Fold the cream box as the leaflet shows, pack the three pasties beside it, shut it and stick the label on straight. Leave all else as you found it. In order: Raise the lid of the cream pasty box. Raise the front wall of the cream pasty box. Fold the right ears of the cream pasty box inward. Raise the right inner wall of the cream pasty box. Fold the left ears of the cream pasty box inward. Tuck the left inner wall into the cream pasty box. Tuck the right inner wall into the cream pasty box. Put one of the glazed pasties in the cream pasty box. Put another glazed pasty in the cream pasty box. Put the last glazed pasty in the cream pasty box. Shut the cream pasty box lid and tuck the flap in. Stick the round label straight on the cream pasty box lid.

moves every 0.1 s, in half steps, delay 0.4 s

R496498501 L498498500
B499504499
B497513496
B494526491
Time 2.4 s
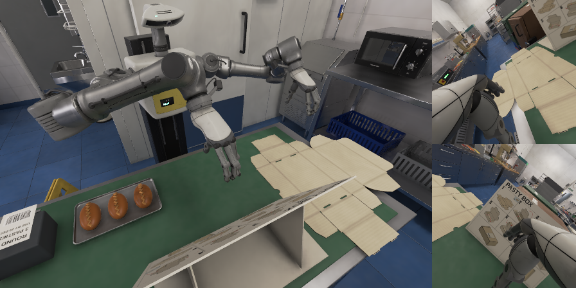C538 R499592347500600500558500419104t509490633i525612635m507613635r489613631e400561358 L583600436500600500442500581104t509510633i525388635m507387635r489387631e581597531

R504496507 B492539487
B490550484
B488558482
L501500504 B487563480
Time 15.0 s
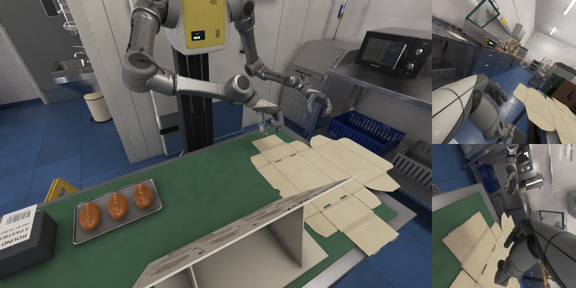C538 R552615408525582448590500543020t516526622i517576623m507547579r489543571e433553412 L626628470472543414405501532047t513482634i525419635m506419635r489419631e560605589

Lt500497500i500505500m500505500r500505500
Lt500497500i500505500m500505500r500505500
L496496501t501496500i500505500m500505500r500505500
L496494501i500505500m500505500r500505500
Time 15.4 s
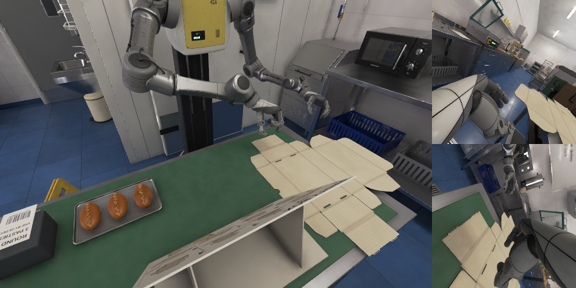C538 R552615408525582448590500543023t515524622i517578624m507547580r489543572e433553412 L626628470473542413405500530035t514477634i525425635m506426635r489425631e558606588

Lt501496501i500505500m500505500r500505500
Li500505500m500505500r500505500
Lt501496500i500505500m500505500r500505500
Lt501494500i500505500m500505500r500505500
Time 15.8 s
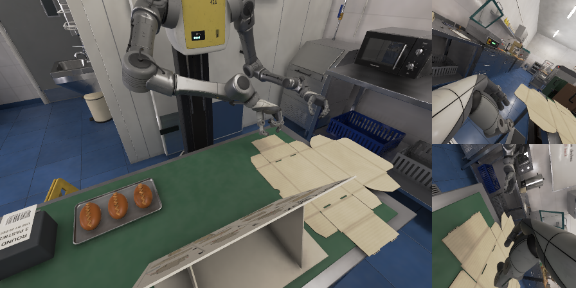C538 R552615408525582448590500543023t515524622i517578624m507547580r489543572e433553412 L626628470473542413405500530025t515473634i525431635m506432635r489432631e558606588

Lt501494500i500505500m500505500r500505500
Lt501495500i500505500m500505500r500505500
Lt501495500i500506500m500505500r500504500
Lt501495500
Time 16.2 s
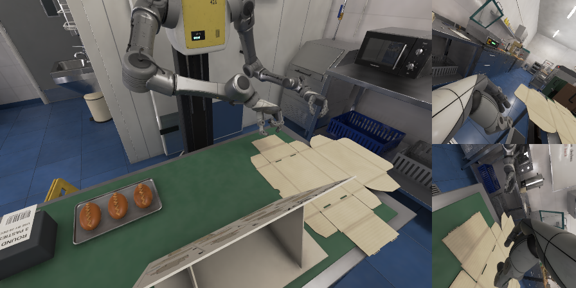C538 R552615408525582448590500543023t515524622i517578624m507547580r489543572e433553412 L626628470473542413405500530015t515469634i525437636m506438635r489438631e558606588

R498508500 L497508495498500500500t501495500
R496546499 L496544476490500502500t501495500
R496582499 L497580455483500504500t501495500
R496590499 L497594441481500507500t500499500
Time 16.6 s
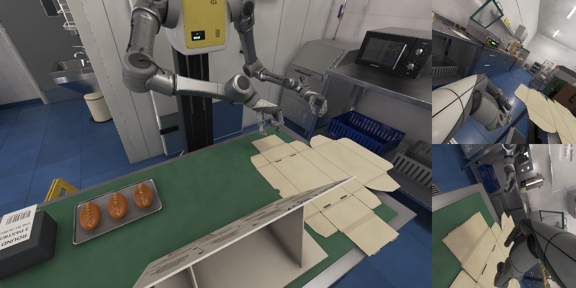C538 R552615408525582448590500543023t515524622i517578624m507547580r489543572e433553412 L626628470473542413405500530002t516462634i525444636m506445636r489444631e558606588

R498574499 L500586434483500506500t501488496i498507497m500503498
R498554500 L501560421488500503500t503476489i497514493m500507496
R497536503 L503532408494500501500t505461478i495522488m499511493
R497518503 L502508394498500500500t503470485i496517492m499508496
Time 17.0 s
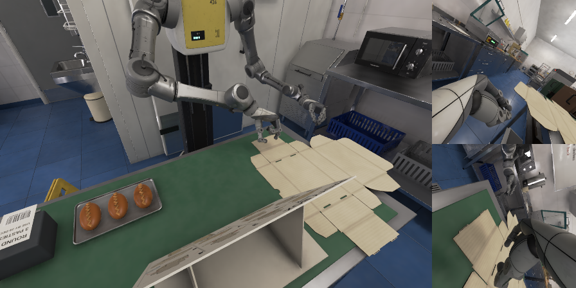C538 R552626408524582448590501543023t515524622i517578624m507547580r489543572e434559415 L625639463471534410405500531000t517457635i525445636m506446636r489444631e560606585

R496504501 L502498386t504482491i496512494m500503498
L501494382t501493496i498509496m501497502
L503494392t500502499i500505498m501495502
L502496434t499505501i500503500m501495503
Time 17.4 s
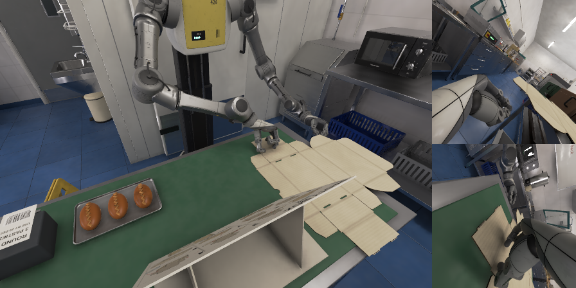C538 R552636408525582448590500543023t515524622i517578623m507547580r489543572e434567420 L626649446470526408405500531000t519450632i526444636m505451632r489444631e574604572

hold
Ri500500501 Lt499503501m500495503
L499496504500498500500t500503500i499502499
hold
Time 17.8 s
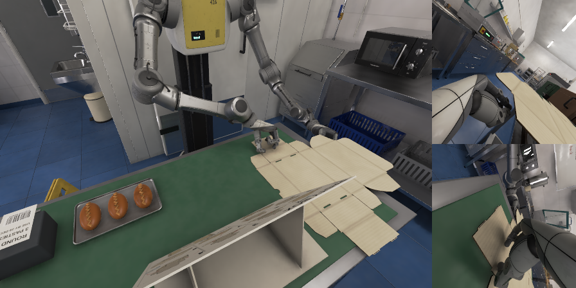C538 R552636408525582448590500543023t515524622i517578623m507547580r489543572e434568420 L627648423470525408405500531000t518452632i526443636m506451632r489444631e576603549

hold
R496504501
R496508501
R496510501
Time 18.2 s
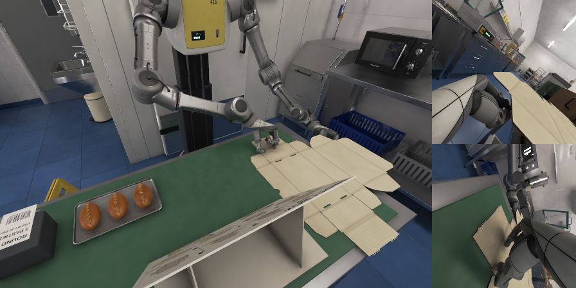C538 R552636408525582448590500543023t515524622i517578623m507547580r489543572e434568420 L627649423471526408405500530000t518455632i525445636m506449634r489444631e575603546

R496512501
R496514501
hold
hold
hold
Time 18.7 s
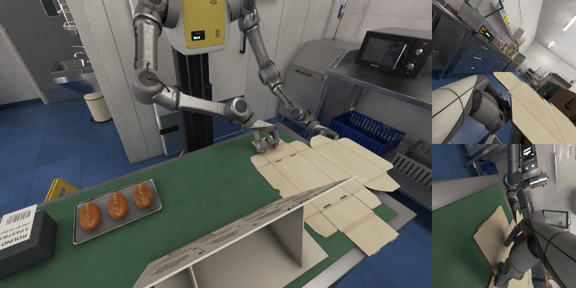C538 R552636408526582448590499543023t515524622i517578623m507547580r489543572e434568421 L627649422471526408405500530000t517458633i525447635m506446635r489444631e575603546

Ri500500502 L498460499
R494514501 L495422497
Ri500501502 L486406495
L475412490t502491497i500502499m500502499
L460418481t505476490i498511494m500507496
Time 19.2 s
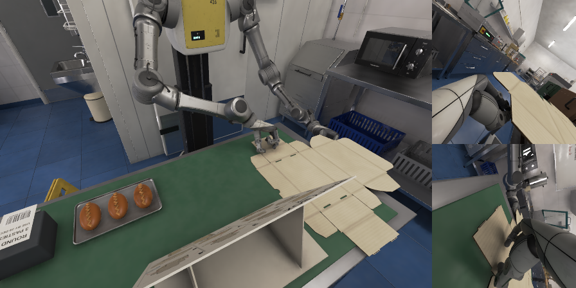C538 R552636408526582448590499543023t515523622i517577623m507547580r489543572e434569421 L627649423471526408405500530000t517458633i525447635m506446635r489444631e575603545

Rt500501501i500502502 L446424475500502500500t508463480i495519489m499511494
L433436465505508497500t508463479m499510494
L426446461511514495500e468502471
L423462458516518492500t506471482i493524487m501501499e496498483
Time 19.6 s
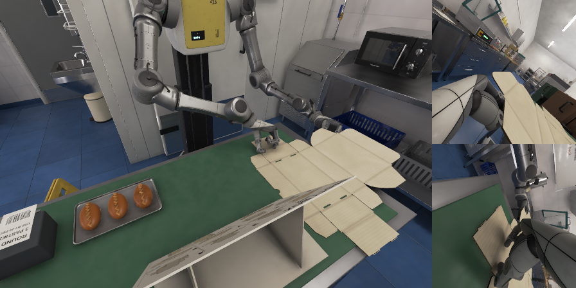C538 R552636408526581448590499544023t515523622i517577623m507547580r489543572e434569421 L624632422471526408405500530000t517457633i525448635m506446635r489444631e560609544

L426474459520520491500t506472483e523494494
L430488462526522487500e548490500
R496516501 L435498465527522485500t503471483i492529486m500502500r500504500e564486500
L443508469529524484500t503473484i492528487e578478499
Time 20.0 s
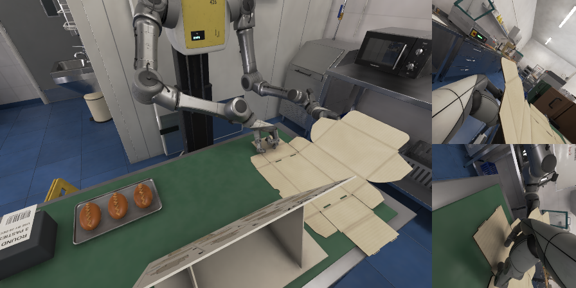C538 R552636408526581448590499544022t515524622i517577623m507547580r489543572e434569421 L613620416467531411406500535000t519447630i526442636m505457629r489445631e549610538

R496514501 L449514472529526482500t502477488i493526489m500501501e574474489
Ri500502502 L456516474529526482500t501482490i493522490m500499501e561474478
L459514475526524481500t501486493i494519492m501497502e545474468
L461508477528520479500t500495498i496510496m501492503r500496500e536474462
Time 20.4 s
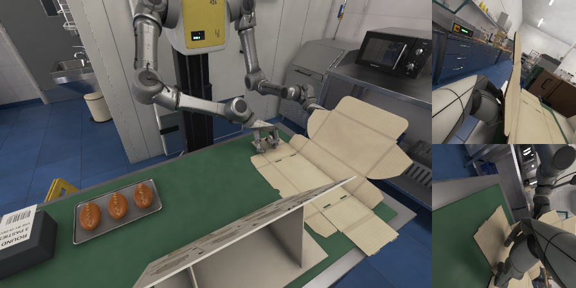C538 R552636408526581448590499544022t515524622i517577623m507547580r489543572e434569421 L598618409459548423412501547000t519446630i526442637m505456630r489445632e556609537

Ri500503502 L464510480529518478500i497509496e526474456
Rt500500499 L465502478529514476500t500501500i499507497m500492503r500497500e516476450
L463500478528510474500t499505501i499505499m500492504
L462504479528504474500t499506501
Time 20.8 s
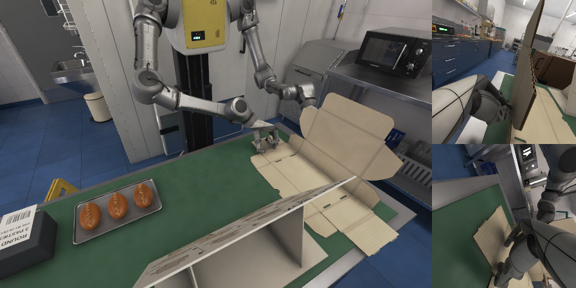C538 R552636408526582448590499543022t515524623i517577623m507547580r489543572e434569421 L589621405455567441421501561000t519448631i527443636m505456631r489448631e568604534

L462506481527502477500i499504499
L472506487517500485500
L486502493507500494500
Ri500503502
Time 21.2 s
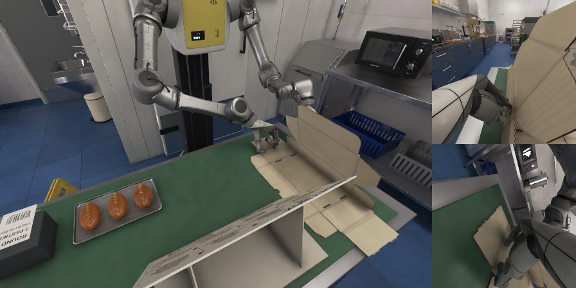C538 R552636408526582448590499544022t515524622i517577623m507547580r489543572e434569421 L583623401463584460427501569000t519450632i526442637m506451632r489445631e571600525

L500500500500502500500
hold
Ri500504502 L498500500
hold
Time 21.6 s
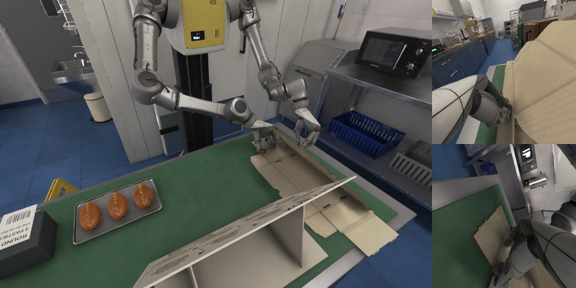C538 R552636408526582448590499544022t515524622i517577623m507547580r489543572e434569421 L578624399473592471427500569000t518452632i526443637m506450633r489445631e569598518

Rt500500501 Lt499503500
L500498502499500502500i500502499m500496502
Ri500504503 L507484511488500511500t498509502i501496501m500490503r500494501
Rt500499501 L518466520478502520500t497518502i501485502m500483503r500484501
L531440523475498523500t496523501i500481500m500481500r500480501
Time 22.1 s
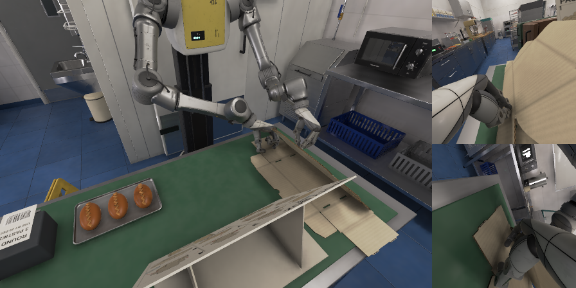C538 R552636408526582448590499544022t515524622i517578623m507547580r489543572e434569421 L578624399473592472428500569000t518452632i526443637m506449633r489445631e569597518

L540420521475492523500t497519501m500485500r500488499
L548408519479488522500t498513500i499491498m500489499r500491499
Rt500499500 L556406519485486520500t499505500e534488510
L567412520490484519500
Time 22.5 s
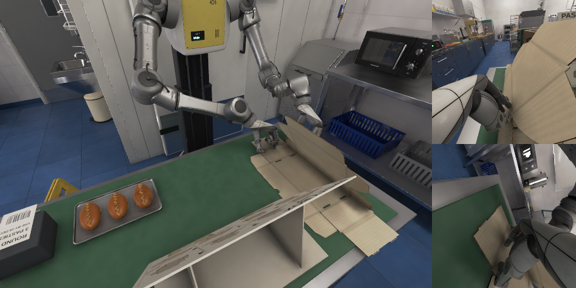C538 R552636408526582448590499544022t515525622i517578624m507547580r489543572e434569421 L580619401465586463428500569013t516464633i527434638m506436636r489434632e570599522

L578420521494482518500t500499501r500499500
L583426524498480517500t500497501i499500500
Rt500499500 L583428524500480516500t501496501
L579434519504478516500m501500500
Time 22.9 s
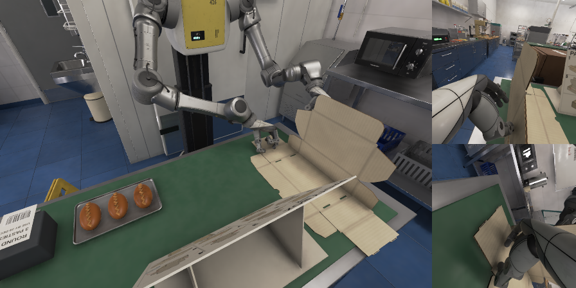C538 R552636408526582448590499544022t515524622i517578624m507547580r489543572e434569421 L590601405457574449422498563041t514480633i526422636m506422635r489422631e575599527

R496510501 L574442514510474514500
R496486501 L566452508516472513500
R494458501500502502500i500504502 L563456503518470512500
R487440505503502497500i500501500 L558460502521468511500
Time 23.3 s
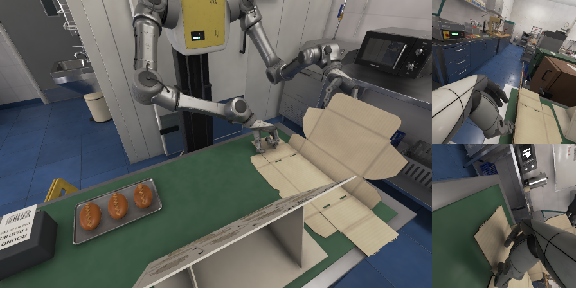C538 R552636408526582448590499544023t515524622i517577624m507547580r489543572e434569421 L607585409456568441415489552039t514477634i525422636m506422635r489422631e582594526

R471442518508506492500t500501500i500497498 L554462503523466511500
R448458532514510484500 L543462497523468511500
R430472541519514479500 L532466488523470511500
R419480546523516476500 L516472475525470510500
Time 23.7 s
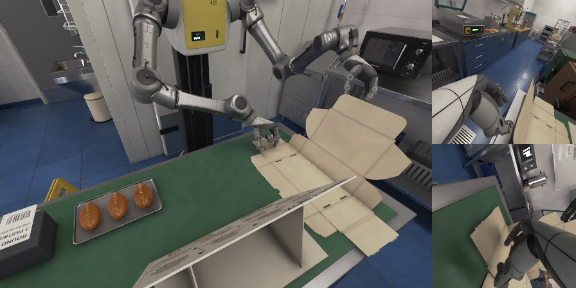C538 R552631408525582449590499543025t515523622i517581626m507547580r489543572e433567419 L621576410461570440408476532038t514476634i525422636m507422635r489422631e588586519

R415482547524518473500 L503478464525470510500
R415484548524518471500i500499500 L493480456525470510500
R415486548524518471500 L488482452526470512500
R416486550524518471500 L485482450526470512500
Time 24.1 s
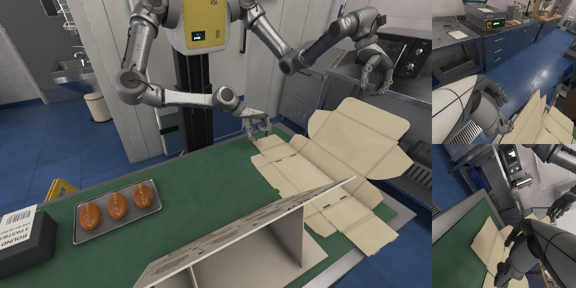C538 R541623415531584456592484535023t515524622i517578624m507547580r489543572e419569421 L631570409467576444407465507038t514476634i525422636m507422635r489422631e592575507

R416484550524518471500 L484484454523472511500
R416486550524518471500 L489488474516482504500
R418486550524518471500
R418486552524520473500
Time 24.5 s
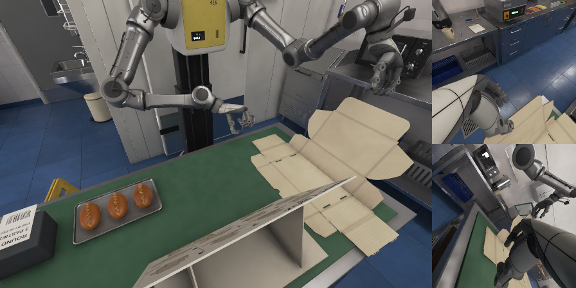C538 R525620424543584466590462519022t515524622i517578624m507547580r489543572e397581436 L630566400471583452412457480038t514476634i525422636m507422635r489422631e590560492

R419486554524520473500
R418486552524518471500
R423488547522518474500 L498500500500500500500
R450494529514512482500 L498500500
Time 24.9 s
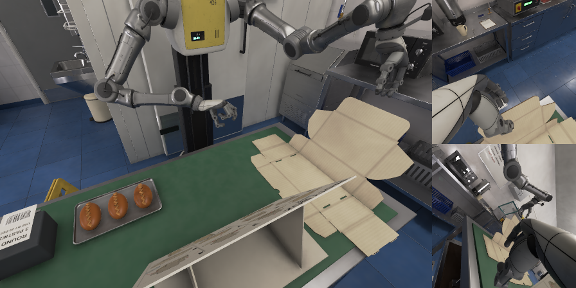C538 R508616434555579474582443500022t515524622i517577624m507547580r489543572e377589461 L628565395473586457416457467038t514476634i525422636m507422635r489422631e586548482

R481498513506506492500
hold
hold
hold
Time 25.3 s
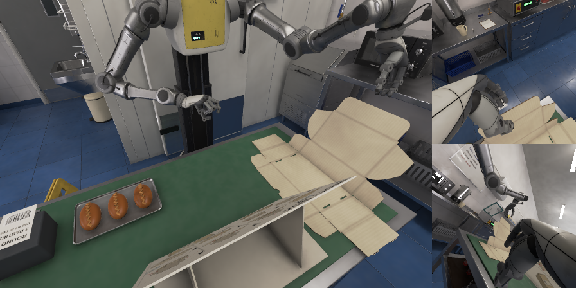C538 R493613444566572479570431480022t515524622i517577624m507547580r489543572e364591491 L628565395473586457416457467038t514476634i525422636m507422635r489422631e586548482

hold
R500498506 L500496506
R501500506 L500498508
hold
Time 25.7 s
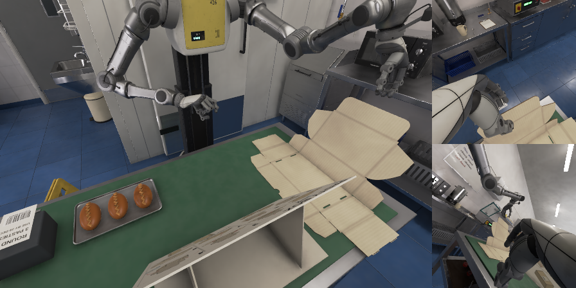C538 R492613445567572479568430478022t515524622i517577624m507547580r489543572e363591496 L628565394473586457416457467038t514476634i525422636m507422635r489422631e586548481

hold
hold
hold
L509534502496502509500t501496500i500505500m500502501r500503500
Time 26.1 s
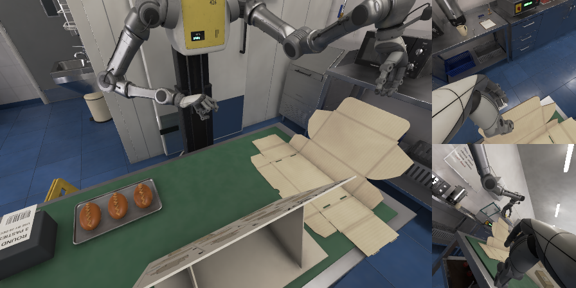C538 R492613445567572479568430478022t515524622i517577624m507547580r489543572e363591497 L628565395473586457416457467038t514476634i525422636m507422635r489422631e586548482

L516570500492502517500t501494500i500507500m500504501r500505500e506520517
L510580498493500514500i500507500m500505500r500505500e504524516
L492564494495500505500t501495500i500505500m500506500r500505500
L477552491t500496499i500504499m500502499r500504500
L473544492498500500500t501484495i499510497m500505498r500503500
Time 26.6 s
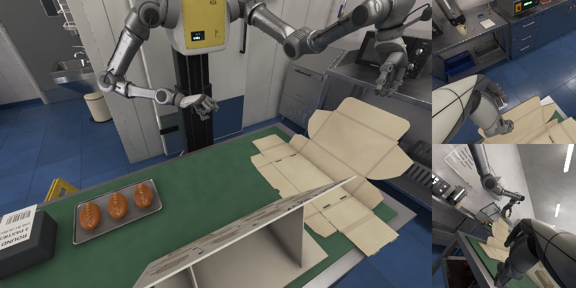C538 R492613445567571479568430478022t515524622i517577624m507547580r489543572e363591497 L629567395471585456417455468037t514475634i525423636m507422635r489422631e586549482

L481528497t500500499i500501500m500501500
L492512500t500492498i499505499m500504500
Lt501486495i499508497m499505498
Lt499505501i500498500m499500500
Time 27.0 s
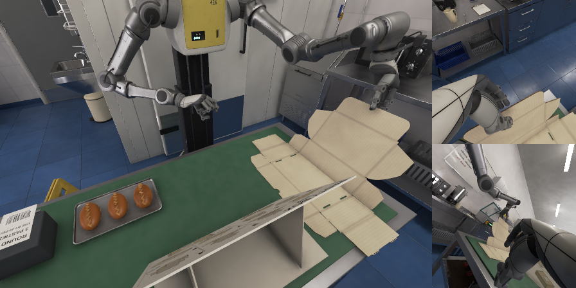C538 R492614445566572479568430478022t515524622i517577624m507547580r489543572e363591497 L628581393465582454419449470023t515468634i525431636m507428636r489429631e585555485

Lt498511503i501492502m500498501
Lt497514504i501491502
Lt499505502i501496501
L500498500
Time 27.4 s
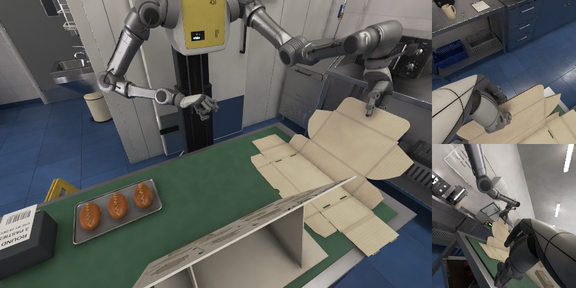C538 R492614445567572479568430478022t515524622i517577624m507547580r489543572e363591497 L626585392465581453420448470006t518457631i524439634m506433634r489430631e584557485

Lt500499500i500501500
hold
hold
Lt501495500i500504500m500503500r500504500
